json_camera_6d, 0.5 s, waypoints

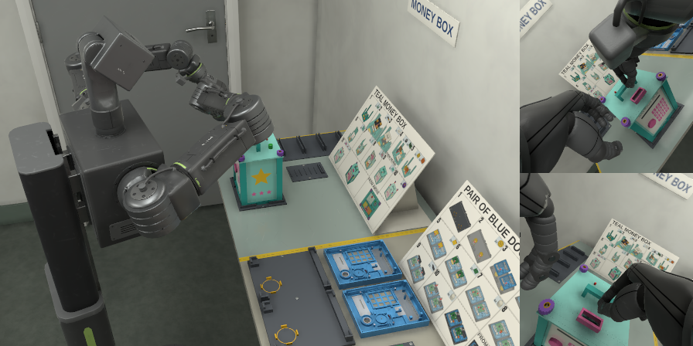R -49 -124 1672, 6 63 78, 97 -23 11, 0, tips 10 36 104, 14 42 105, 5 37 55, -8 35 49, -18 34 45. L -132 -194 1713, 2 82 57, -100 0 4, 30, tips 13 -18 104, 20 -60 105, 5 -60 105, -8 -34 56, -18 -33 50. Base. Camera 1092, -2 -82 -58
{"right": {"position": [-0.049, -0.124, 1.672], "rotation": [-0.242, -0.746, 0.620, 0.968, -0.226, 0.105], "gripper": 0.000, "thumb": [0.010, 0.036, 0.104], "index": [0.014, 0.042, 0.105], "middle": [0.005, 0.037, 0.055], "ring": [-0.008, 0.035, 0.049], "little": [-0.018, 0.034, 0.045]}, "left": {"position": [-0.132, -0.194, 1.713], "rotation": [-0.033, 0.575, -0.818, -0.999, 0.001, 0.041], "gripper": 0.030, "thumb": [0.013, -0.018, 0.104], "index": [0.020, -0.060, 0.105], "middle": [0.005, -0.060, 0.105], "ring": [-0.008, -0.034, 0.056], "little": [-0.018, -0.033, 0.050]}, "base": [0.000, 0.000, 0.000]}

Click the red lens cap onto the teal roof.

{"right": {"position": [-0.049, -0.130, 1.669], "rotation": [-0.242, -0.745, 0.621, 0.968, -0.226, 0.106], "gripper": 0.000, "thumb": [0.012, 0.037, 0.104], "index": [0.014, 0.041, 0.105], "middle": [0.005, 0.037, 0.058], "ring": [-0.008, 0.035, 0.052], "little": [-0.017, 0.034, 0.047]}, "left": {"position": [-0.131, -0.194, 1.714], "rotation": [-0.033, 0.575, -0.818, -0.999, 0.000, 0.041], "gripper": 0.030, "thumb": [0.013, -0.018, 0.104], "index": [0.020, -0.060, 0.105], "middle": [0.005, -0.061, 0.105], "ring": [-0.008, -0.034, 0.055], "little": [-0.018, -0.033, 0.050]}, "base": [0.000, 0.000, 0.000]}
